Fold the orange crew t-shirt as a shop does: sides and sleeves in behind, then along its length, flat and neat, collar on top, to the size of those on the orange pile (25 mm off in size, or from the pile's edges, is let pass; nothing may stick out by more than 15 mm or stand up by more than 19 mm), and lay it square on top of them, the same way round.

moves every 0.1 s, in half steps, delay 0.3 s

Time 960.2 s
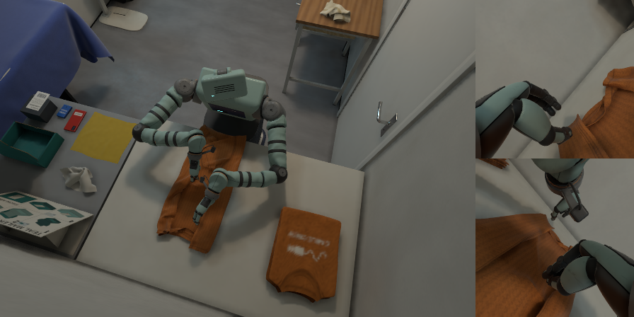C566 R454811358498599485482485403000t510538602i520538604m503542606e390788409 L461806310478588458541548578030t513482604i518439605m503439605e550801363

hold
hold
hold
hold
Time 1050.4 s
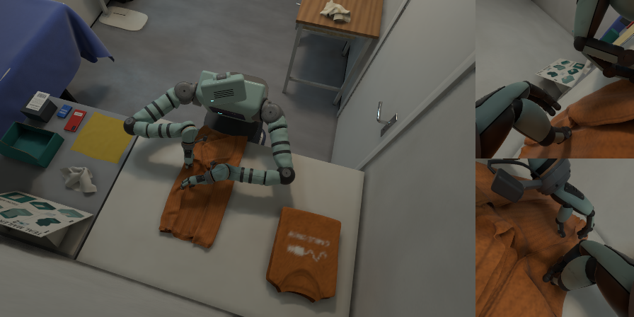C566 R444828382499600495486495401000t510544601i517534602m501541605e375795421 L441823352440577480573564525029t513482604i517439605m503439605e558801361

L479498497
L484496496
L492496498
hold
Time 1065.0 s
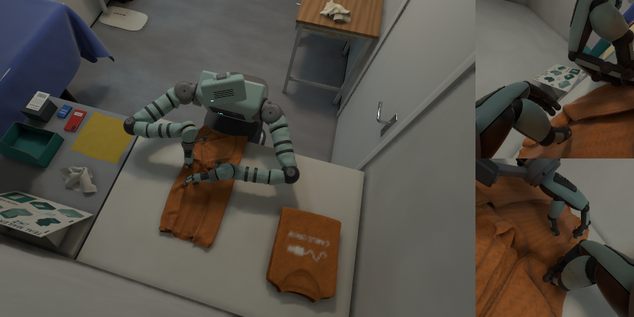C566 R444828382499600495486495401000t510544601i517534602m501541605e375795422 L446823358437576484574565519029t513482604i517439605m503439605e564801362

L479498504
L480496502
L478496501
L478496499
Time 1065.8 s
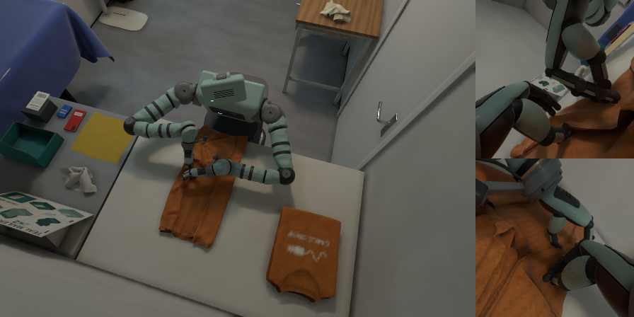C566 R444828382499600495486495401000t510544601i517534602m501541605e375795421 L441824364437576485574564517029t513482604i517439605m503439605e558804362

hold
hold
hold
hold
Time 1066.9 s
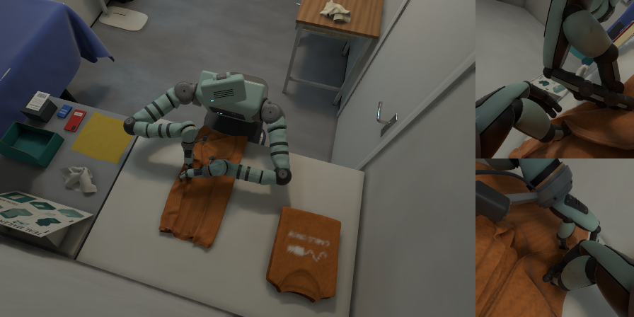C566 R444828382499600495486495401000t510544601i517534602m501541605e375795421 L437824363437576485574564518022t513478605i517444605m503444605e555804361

L503500502t500495500i500505500m500506500
Lt500495500i500505500m500506500
Lt500495500i500506500m500506500
L503498502t500495500i500506500m500506500
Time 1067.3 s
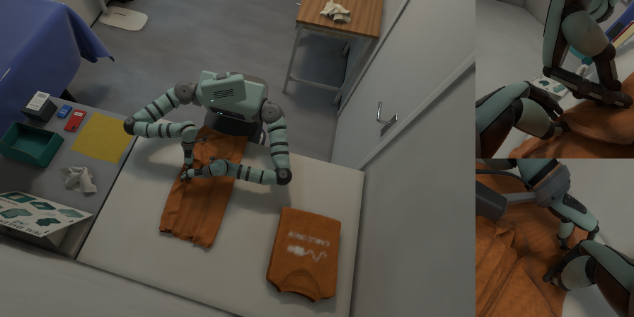C566 R444828382499600495486495401000t510544601i517534602m501541605e375795421 L438824363437576485574564518011t513473605i517450605m503450606e555804361

L503500502t500494499i500506499m500506499
Lt500493499i500507498m500506499
Lt500494499i500503499m500503499
Lt501486495i499509496m501505497
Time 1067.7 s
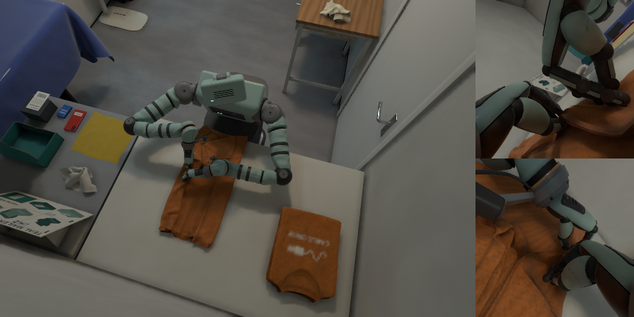C566 R444828382499600495486495401000t510544601i517534602m501541605e375795421 L438825363437576485574564518001t513469605i518455606m503456606e556804361

Lt502476490i498515493m501509495
Lt503471487i498520491m501511494
L503496502t503472487
L509492501501498498500i497519491
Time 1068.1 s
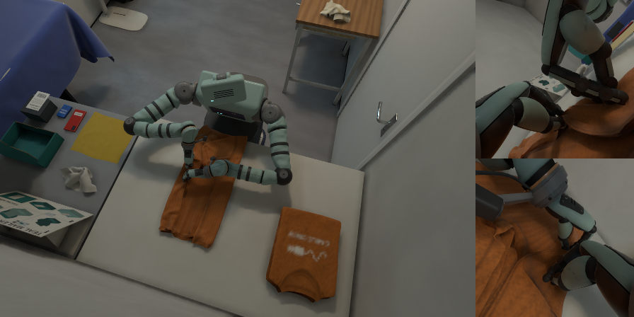C566 R444828382499600495486495401000t510544601i517534602m501541605e375795421 L438825363437576485574564518000t513469606i518456606m503458607e556805361

L515486497502496497500
L524488495501494494500
L526492494502492492500
L526496494502490492500
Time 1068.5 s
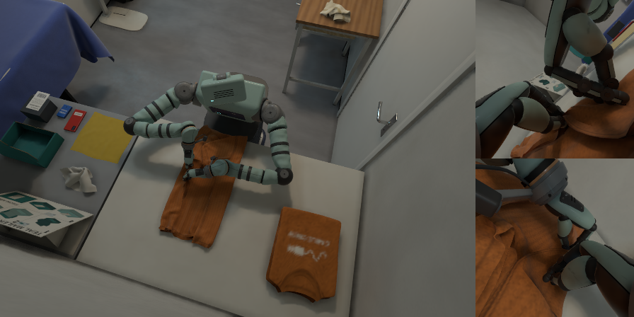C566 R444828382499600495486495401000t510544601i517534602m501541605e375795421 L439824363438577485575564519000t514468606i518458606m507459607e556804361

L523500497502488492500e512484500
L521504496501488494500
L515504497501488494500
L509502501502492497500
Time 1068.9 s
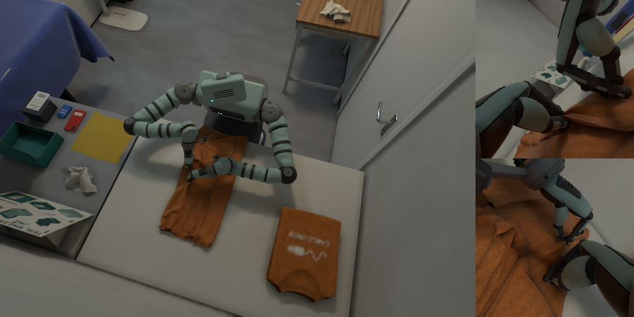C566 R444828382499600495486495401000t510544601i517534602m501541605e375795421 L444823361443580482576560524000t514468606i519458606m507458607e560800361

hold
hold
hold
hold
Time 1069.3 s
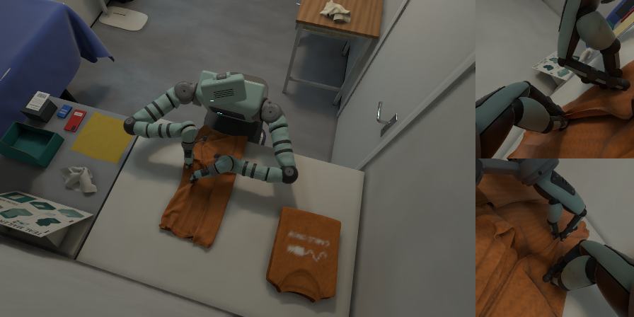C566 R444828382499600495486495401000t510544601i517534602m501541605e375795421 L448825360448583479576557531000t514468606i519458606m507458607e561799361

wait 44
L493498500
L486498501
L485496503
L487494502
hold
hold
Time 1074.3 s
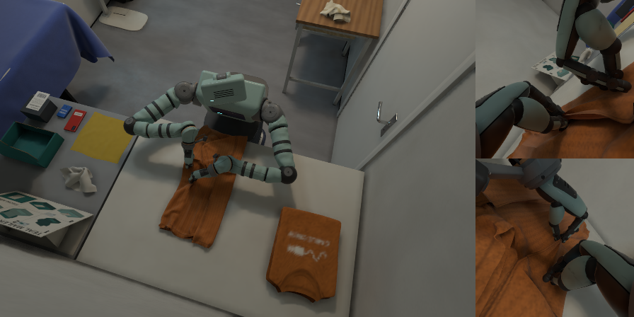C566 R444828382499600495486495401000t510544601i517534602m501541605e375795421 L447825360448583479576556531000t514468606i519458606m507458607e560799361

hold
L499498502
hold
L499496502498500499500t501480491i498511495m497506495
L500492500t499499498i499494500m497492499
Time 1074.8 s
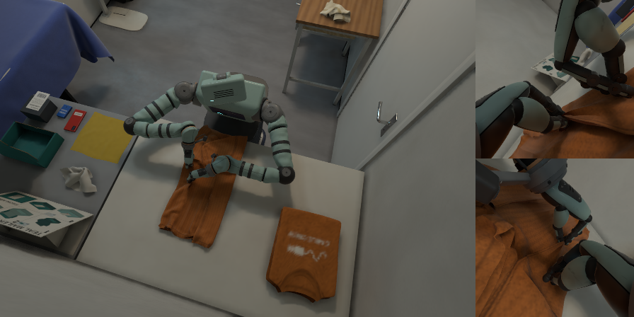C566 R444828382499600495486495401000t510544601i517534602m501541605e375795421 L444824360448583479576556531000t514468606i519458606m507458607e558799361

L500492500t499514499i500482501m497481499
L500492500t499517499i499480499
L501492498t499517500i499483499m499485500
L504492498t499508500i499493499m500493500
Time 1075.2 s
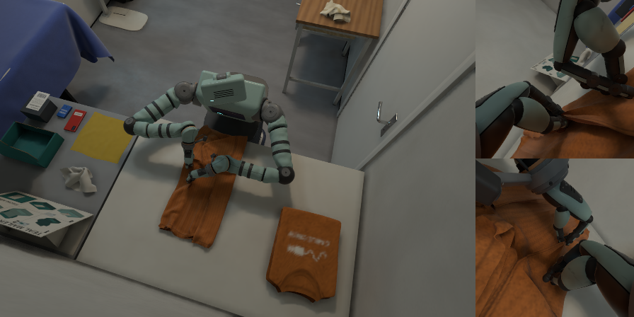C566 R444828382499600495486495401000t510544601i517534602m501541605e375795421 L444824360448583479577556531000t514468605i518456606m504457606e557799361

L508494498t500502500i500499500m500497500
L510494499
L514492496
L520492493
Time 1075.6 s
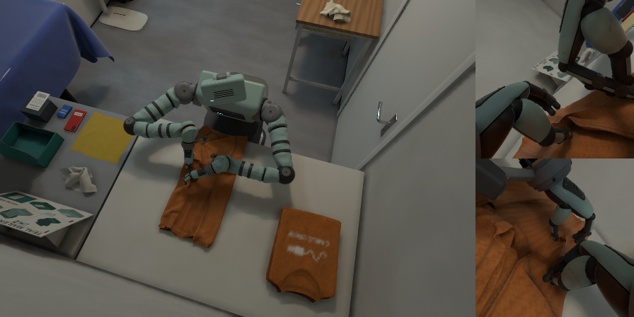C566 R444828382499600495486495401000t510544601i517534602m501541605e375795421 L444823359448583479577556531034t512484604i517436605m503438606e558798361

L524490491
L527488485
L527482474
L522476462
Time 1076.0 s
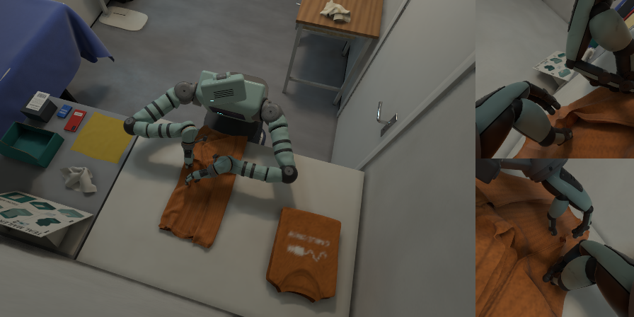C566 R444828382499600495486495401000t510544601i517534602m501541605e375795421 L447822358448583479577556531034t513484604i518437605m503437606e561797361

L511478456499500502500e511470502
L500486456
L494488458
L493488457
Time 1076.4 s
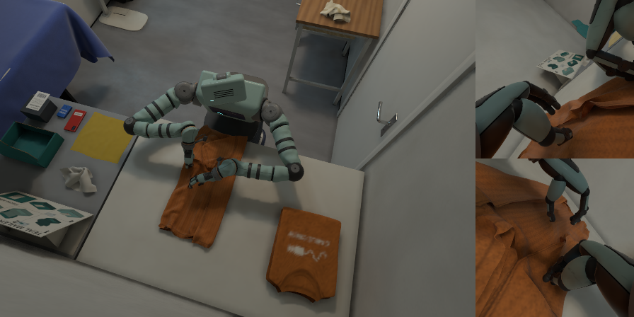C566 R444828382499600495486495401000t510544601i517534602m501541605e375795422 L453819352448583479577556531034t513484604i518437605m503437606e567792362

L487492454499500502500
L483494449498500503500
L482496446498502503500
L482496446
